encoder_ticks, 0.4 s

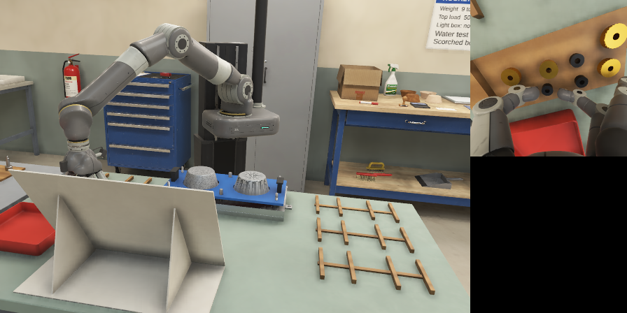R joints 61 56 -8 72 -8 62 -125, 345 -614 19, 1 1 -100, 79 61 1, 31, tips 0 -28 158, 30 125 157, 0 26 160, -30 124 158. Torso joints 780. Base. Camera 1504 -611 549, -87 37 -32, 38 92 4
2740,2682,1960,2866,1958,2757,627,31,0,-28,158,30,125,157,0,26,160,-30,124,158,780,0,0,2048

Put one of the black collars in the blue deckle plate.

2740,2683,1960,2867,1958,2755,627,16,0,-22,158,30,125,156,0,17,160,-30,125,157,780,0,0,2048
